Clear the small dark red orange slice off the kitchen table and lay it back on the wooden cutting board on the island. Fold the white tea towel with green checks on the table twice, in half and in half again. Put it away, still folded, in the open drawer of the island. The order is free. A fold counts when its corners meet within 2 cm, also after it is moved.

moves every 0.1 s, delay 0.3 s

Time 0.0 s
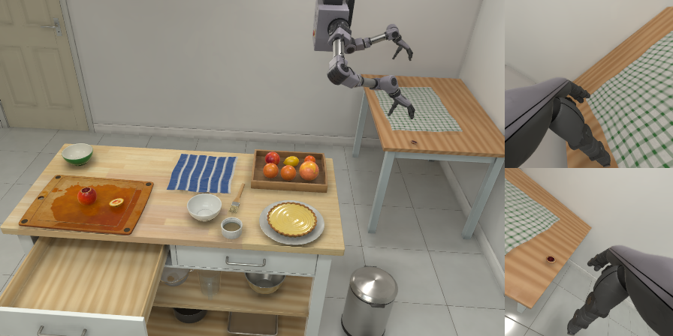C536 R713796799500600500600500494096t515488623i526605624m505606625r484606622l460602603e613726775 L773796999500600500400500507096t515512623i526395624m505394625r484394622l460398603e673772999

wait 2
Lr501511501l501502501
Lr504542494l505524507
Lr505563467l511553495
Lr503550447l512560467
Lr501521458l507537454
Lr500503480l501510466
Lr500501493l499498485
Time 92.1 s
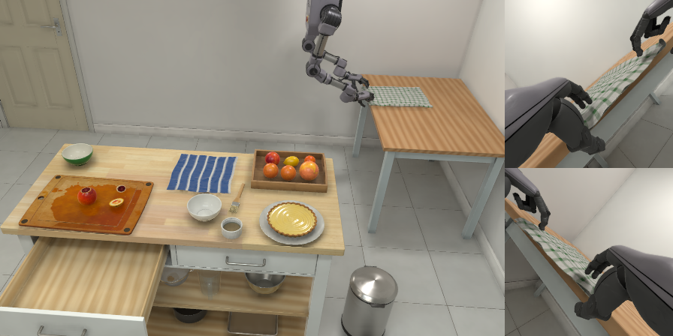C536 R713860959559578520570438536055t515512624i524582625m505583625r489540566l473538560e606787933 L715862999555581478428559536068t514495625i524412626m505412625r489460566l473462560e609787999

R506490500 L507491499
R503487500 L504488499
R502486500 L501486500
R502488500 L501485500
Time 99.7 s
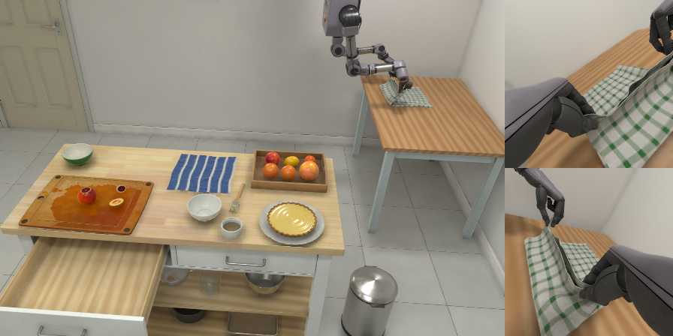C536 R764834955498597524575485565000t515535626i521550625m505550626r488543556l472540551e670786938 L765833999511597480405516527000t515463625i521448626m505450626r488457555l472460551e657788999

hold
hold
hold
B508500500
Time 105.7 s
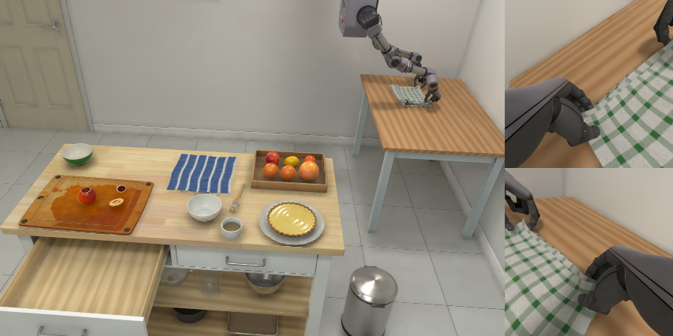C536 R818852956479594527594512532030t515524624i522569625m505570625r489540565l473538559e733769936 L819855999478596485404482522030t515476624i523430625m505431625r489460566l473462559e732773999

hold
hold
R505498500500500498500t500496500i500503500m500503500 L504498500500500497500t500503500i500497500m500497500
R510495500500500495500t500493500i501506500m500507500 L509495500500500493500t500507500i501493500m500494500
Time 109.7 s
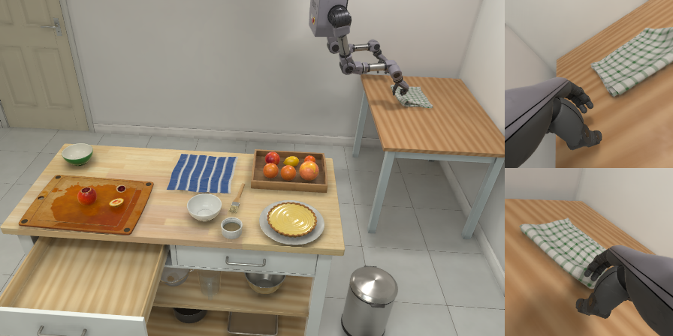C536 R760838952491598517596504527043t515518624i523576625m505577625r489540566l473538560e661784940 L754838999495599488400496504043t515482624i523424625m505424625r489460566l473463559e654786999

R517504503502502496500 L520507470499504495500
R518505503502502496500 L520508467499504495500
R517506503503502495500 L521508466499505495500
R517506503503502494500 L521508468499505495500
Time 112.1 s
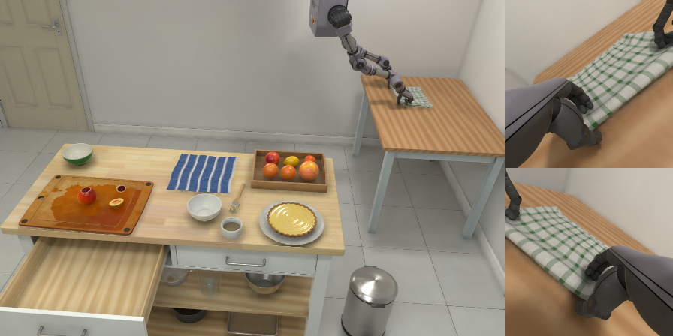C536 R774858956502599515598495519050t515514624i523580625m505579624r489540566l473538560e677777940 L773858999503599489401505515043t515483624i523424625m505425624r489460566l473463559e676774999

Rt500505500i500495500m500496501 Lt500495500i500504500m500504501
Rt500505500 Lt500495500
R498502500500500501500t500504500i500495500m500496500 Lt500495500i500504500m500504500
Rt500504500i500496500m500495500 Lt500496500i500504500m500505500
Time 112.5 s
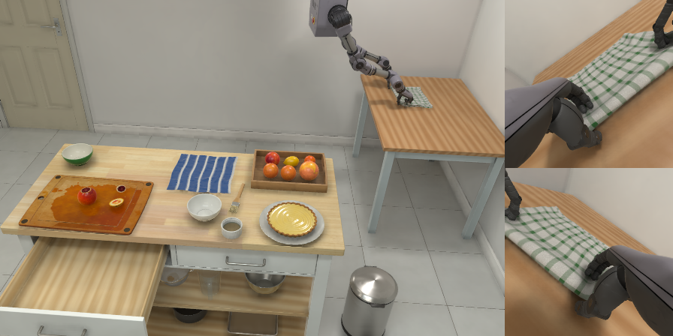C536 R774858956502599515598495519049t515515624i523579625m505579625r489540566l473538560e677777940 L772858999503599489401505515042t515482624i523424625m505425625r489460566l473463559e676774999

Ri500496500m500495500 Lt500496500i500504500m500505500
Rt500503500i500496500 Lt500496500i500504500m500505500
Rt500504500i500496500m500495500 Lt500496500i500504500m500505500
Ri500496500m500495500 Lt500496500i500504500m500505500
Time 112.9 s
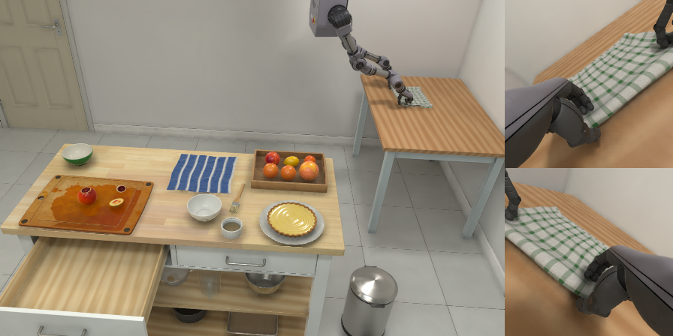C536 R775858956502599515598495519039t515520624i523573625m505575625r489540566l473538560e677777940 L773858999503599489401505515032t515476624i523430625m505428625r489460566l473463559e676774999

Rt500504500i500496500 Lt500495500i500504500m500505500
Rt500504500i500496500m500495500 Lt500495500i500504500m500505500
Rt500504500i500496500m500495500 Lt500495500i500504501m500501500
Rt500504500i500496500m500495500 L497503500t500494499i500504500
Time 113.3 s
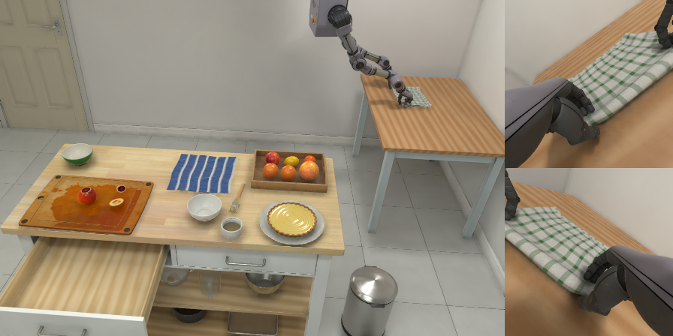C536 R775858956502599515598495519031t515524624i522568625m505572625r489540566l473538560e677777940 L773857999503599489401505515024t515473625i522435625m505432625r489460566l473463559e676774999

Rt500504500i500496500m500495500 Lt500494500i499506500
Rt500504500i500496500m500495500 Li499507500
Rt500504500i500496500m500495500 Lt500495500i499507499
Rt500504500i500496500m500501500 Lt500493499i499509499
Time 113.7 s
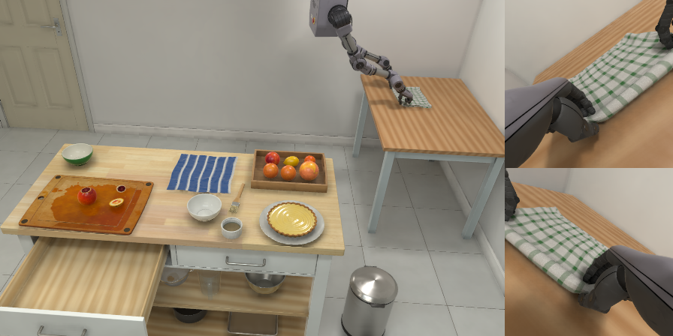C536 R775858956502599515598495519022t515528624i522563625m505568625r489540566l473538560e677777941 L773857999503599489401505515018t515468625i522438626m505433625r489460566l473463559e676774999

Rt499505500i500496500m500501500 L497502501t499493499i499509499
Rt499505500i500495500 Lt499493499i500504499
Rt500505500i499494500 L497503501t500493498i499508497m500503499
Rt500506499i499493499 Lt501484495i499513496m500508498r500500498l500500498
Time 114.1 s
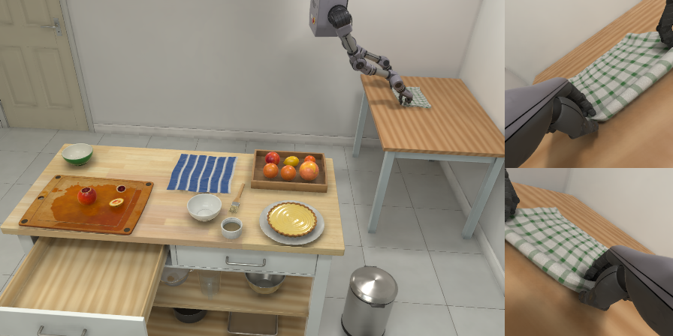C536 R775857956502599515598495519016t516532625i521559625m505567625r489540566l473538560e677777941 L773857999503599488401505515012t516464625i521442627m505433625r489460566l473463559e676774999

Rt500507499i499491499 Lt502476490i499516494m500512496r500500497
Ri499494499 Lt503475490i499516494l500500497
R498502499t500502499 L497502501t503475490r500500497
Rt500511497i499491497m500495499r500500499l500500499 Lr500500497l500500498
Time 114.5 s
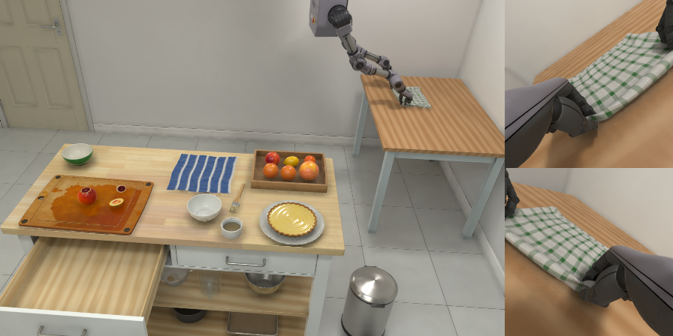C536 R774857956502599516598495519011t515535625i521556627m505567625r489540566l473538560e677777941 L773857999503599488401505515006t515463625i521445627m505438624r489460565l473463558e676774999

Rt501519493i499487495m500491497r500500497l500500497 Ll500500498
Rt502524490i499485493m500489496 Lm500507497r500500497l500500498
Ri499486494r500500497l500500498 Ll500500498
Rm500495498r500500497l500500498 Lr500499497l500499498
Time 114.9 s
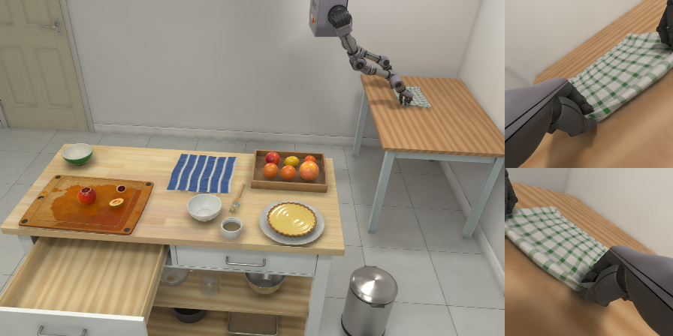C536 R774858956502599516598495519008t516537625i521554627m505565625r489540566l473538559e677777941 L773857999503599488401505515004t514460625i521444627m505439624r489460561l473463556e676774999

Rl500500498 Ll500499498
R499502498r500500497l500500498
Rl500500498 Lr500499499l500499499
Rr500501497l500501498 Ll500499499
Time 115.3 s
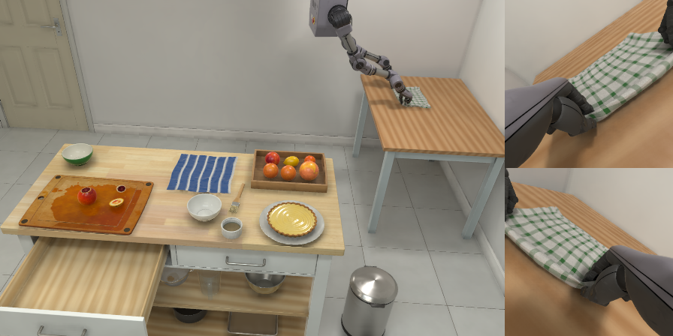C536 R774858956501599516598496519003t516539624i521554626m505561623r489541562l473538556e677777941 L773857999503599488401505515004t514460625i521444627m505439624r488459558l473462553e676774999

R499501498r500501497l500501498 L498502500r500499499
R502496499500499499500l500501498 L500498500500501500500r500499499l500499499
R505489499r500501498l500501498 L503491500499502499500
R511478499501498497500 L509480501498503498500i498518493
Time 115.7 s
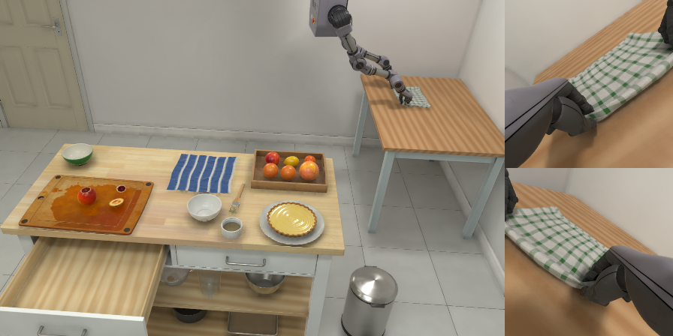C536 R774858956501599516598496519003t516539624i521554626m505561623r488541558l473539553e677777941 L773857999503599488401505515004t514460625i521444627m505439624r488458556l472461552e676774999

R515468500502497496500t502520492r500501499l500501499 L515470502498504497500
R518460500503496496500 L519461502498504496500
R520455500502497497500 L520456501498504497500
R520453500501498499500i499484494 L520454501498503499500
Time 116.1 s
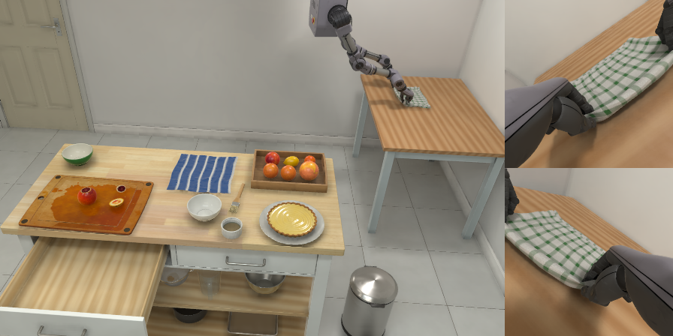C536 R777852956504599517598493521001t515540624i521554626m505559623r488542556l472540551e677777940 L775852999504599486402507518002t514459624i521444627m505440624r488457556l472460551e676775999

R519452501501499501500 L520453501499502501500
R518453501501499502500 L519453502499501502500
R517453500501499503500t502520492m500496499 L517453501499501503500
R516454500 L516454502
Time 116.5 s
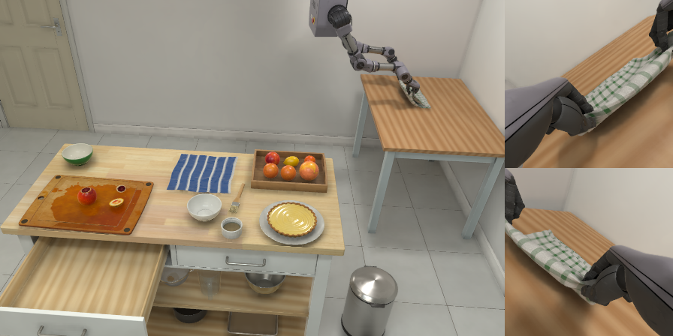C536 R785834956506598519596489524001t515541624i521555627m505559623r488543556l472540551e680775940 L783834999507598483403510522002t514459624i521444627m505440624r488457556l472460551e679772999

R516452501500500502500 L516452501500500502500
R515453502500499502500m500496498 L514453502500500503500
R514452502500499503500t502521491i499483493 L513452502
R514453502500499503500 L513453503500499502500
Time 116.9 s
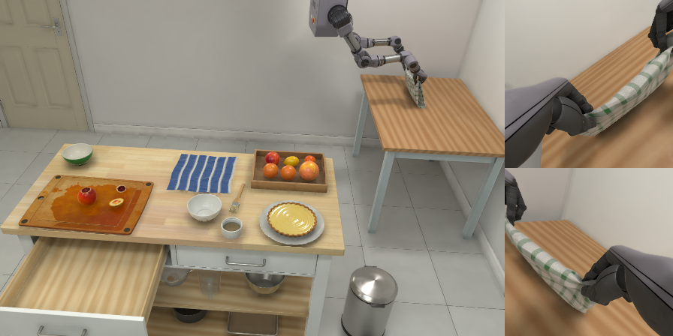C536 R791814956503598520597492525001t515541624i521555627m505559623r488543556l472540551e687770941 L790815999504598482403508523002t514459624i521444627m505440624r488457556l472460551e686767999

R514452503500498502500 L512452502500499502500
R514452503500498502500 L512451503500499503500
R513454502500499503500 L511454503
R510460502500499502500 L510461503500500502500
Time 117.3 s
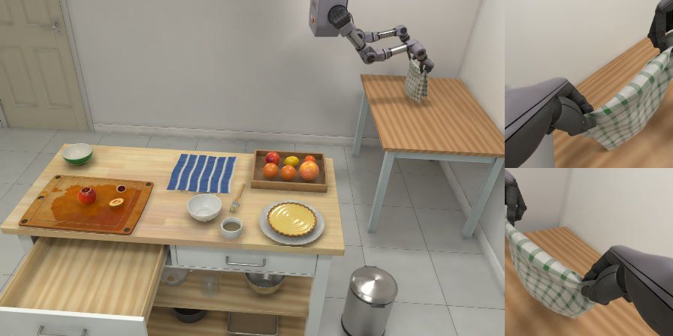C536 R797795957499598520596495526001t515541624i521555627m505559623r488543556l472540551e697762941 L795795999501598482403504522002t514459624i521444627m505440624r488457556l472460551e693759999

R508469502500499501500 L507470502
R504483501500499501500i499483494 L504482501500500501500
R502493500
hold
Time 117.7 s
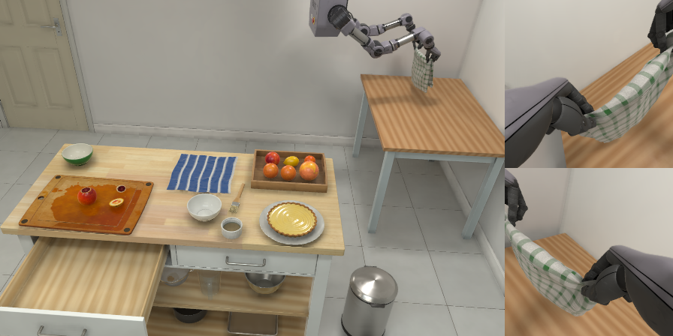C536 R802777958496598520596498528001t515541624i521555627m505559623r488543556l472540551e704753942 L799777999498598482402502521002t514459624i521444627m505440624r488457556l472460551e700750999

hold
hold
hold
hold
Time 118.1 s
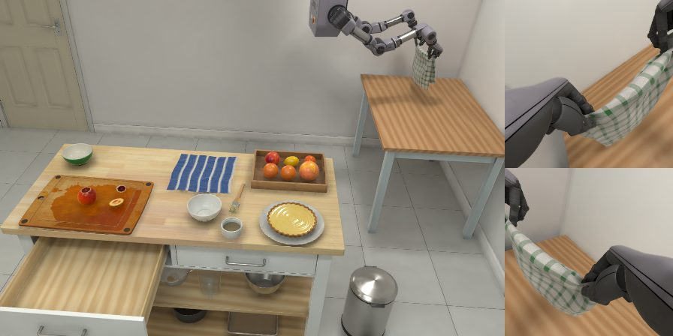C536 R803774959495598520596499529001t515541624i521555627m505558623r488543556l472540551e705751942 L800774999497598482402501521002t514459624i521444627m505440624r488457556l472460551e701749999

hold
L501500501
hold
hold
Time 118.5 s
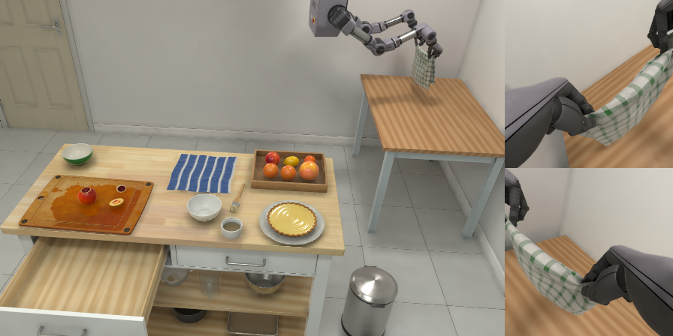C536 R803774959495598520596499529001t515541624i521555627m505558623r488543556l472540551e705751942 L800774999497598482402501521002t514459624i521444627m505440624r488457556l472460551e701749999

hold
hold
hold
hold
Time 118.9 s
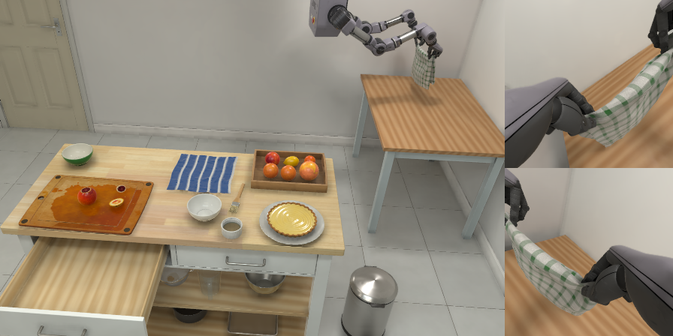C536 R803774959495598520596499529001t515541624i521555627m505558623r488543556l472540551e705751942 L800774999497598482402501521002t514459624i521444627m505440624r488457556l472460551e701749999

hold
hold
hold
R501497500 L500497500
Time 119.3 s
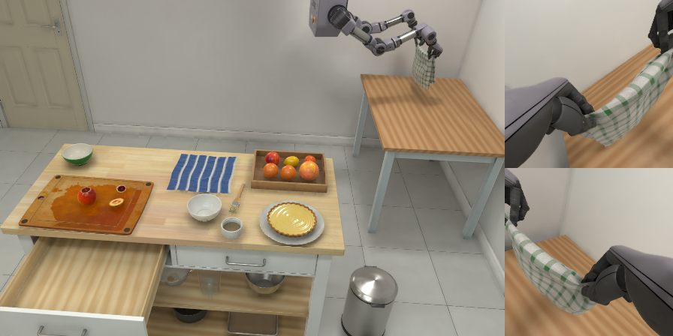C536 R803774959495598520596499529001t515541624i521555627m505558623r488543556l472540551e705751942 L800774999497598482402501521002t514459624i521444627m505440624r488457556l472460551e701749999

R501492500e500491499 L500491500e500492500
R500485499e500484499 L500484500e500484500
R500478499e499479499 L501477500e500478500
R500474500e501477500 L500474500e501477500
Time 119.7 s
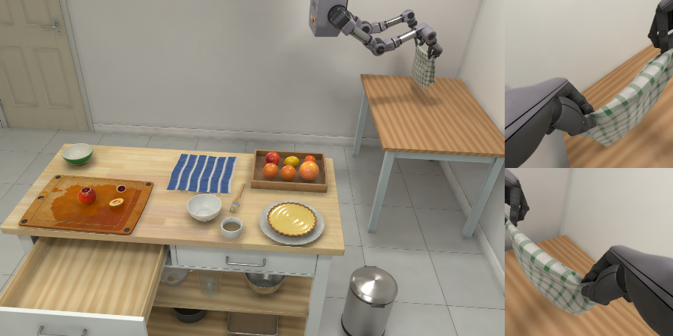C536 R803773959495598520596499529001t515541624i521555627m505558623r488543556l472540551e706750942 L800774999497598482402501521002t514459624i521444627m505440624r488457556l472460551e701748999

R500474500e501477500 L500474500e501477500
R500476500e500478500 L500477501e500478500
R500478499e500478499 L500479500e500478500
R500479500e500479499 L500479500e500479500
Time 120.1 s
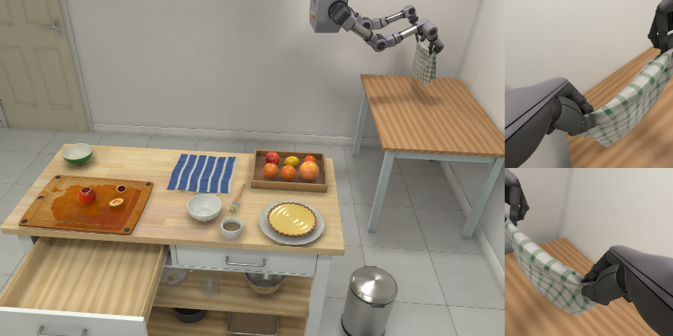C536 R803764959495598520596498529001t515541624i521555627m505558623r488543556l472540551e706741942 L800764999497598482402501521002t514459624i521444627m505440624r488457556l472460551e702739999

R500480500e500479499 L500479500e500479500
R500479500e500479500 L500479501e500479500
R500479500e500479499 L500479501e500479500
R500479500e500479499 L500479500e500479500
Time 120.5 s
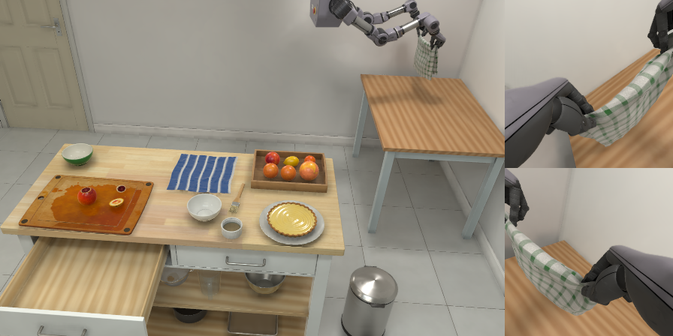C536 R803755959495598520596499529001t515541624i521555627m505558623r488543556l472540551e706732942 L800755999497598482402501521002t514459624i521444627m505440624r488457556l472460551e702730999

R500479500e500479499 L500479500e500478500
R500479500e500479499 L500479500e500479500
R500479499e500479499 L500479500e500479500
R500479499e500479499 L500479500e500479500
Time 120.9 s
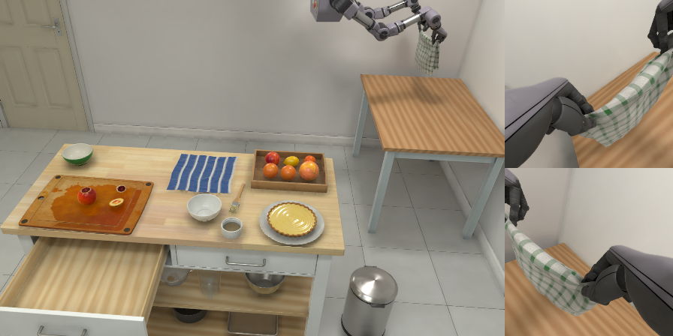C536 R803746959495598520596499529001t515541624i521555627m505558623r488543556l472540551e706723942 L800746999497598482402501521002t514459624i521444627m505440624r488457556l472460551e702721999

R500482500e499479499 L500482500e499480500
R500487500e499483499 L500488501e499483500
Re499491499 L500495501e499491501
hold
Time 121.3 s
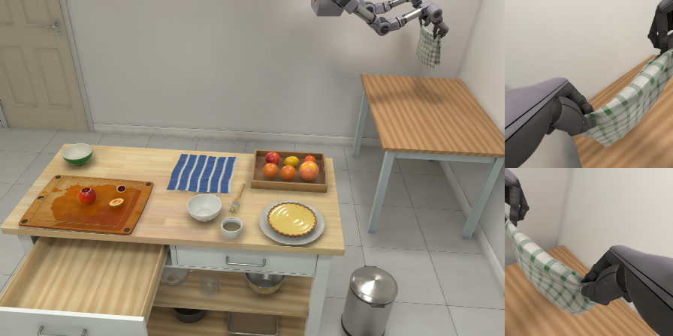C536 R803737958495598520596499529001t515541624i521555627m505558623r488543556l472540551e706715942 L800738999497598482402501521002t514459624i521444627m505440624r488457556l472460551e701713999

hold
hold
hold
hold
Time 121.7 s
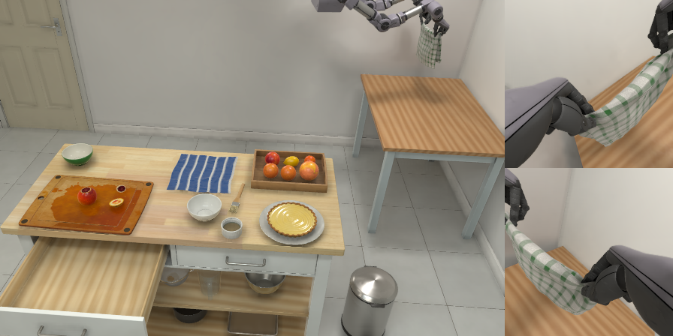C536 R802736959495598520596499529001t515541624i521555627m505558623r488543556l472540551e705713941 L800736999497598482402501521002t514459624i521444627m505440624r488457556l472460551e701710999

hold
hold
B498498502
B494494504
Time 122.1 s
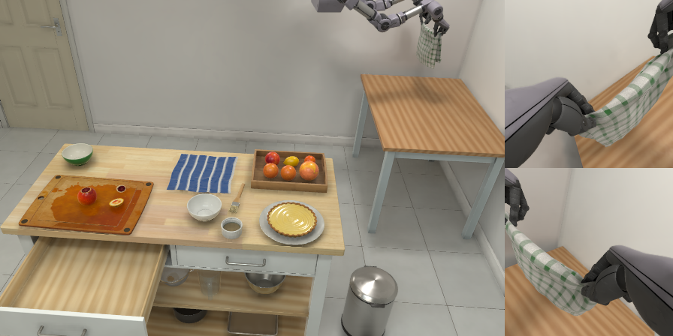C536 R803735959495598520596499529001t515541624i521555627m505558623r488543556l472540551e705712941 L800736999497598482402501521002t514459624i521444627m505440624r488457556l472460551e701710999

B489490508
B485485511
B480481515
B476477518
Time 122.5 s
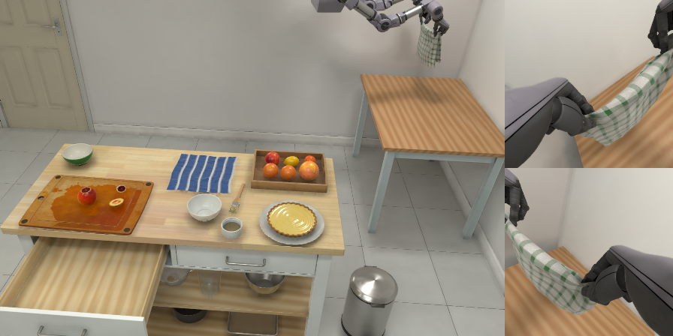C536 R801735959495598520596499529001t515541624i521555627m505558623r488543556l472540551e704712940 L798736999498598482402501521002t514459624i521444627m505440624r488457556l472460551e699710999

B471473521
B468469524
B465466526
B462463529
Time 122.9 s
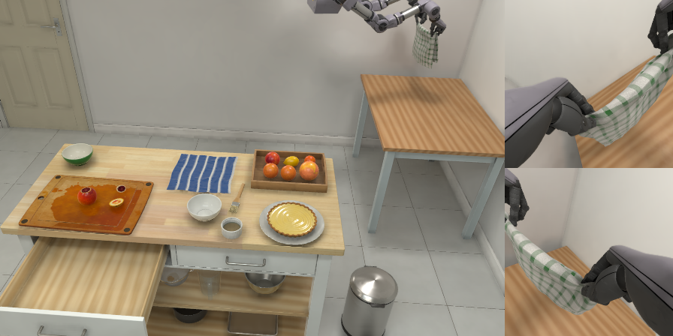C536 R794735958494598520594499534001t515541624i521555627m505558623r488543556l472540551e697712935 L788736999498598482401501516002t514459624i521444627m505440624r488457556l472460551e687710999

B458459531
B455456533
B452454535
B451452537
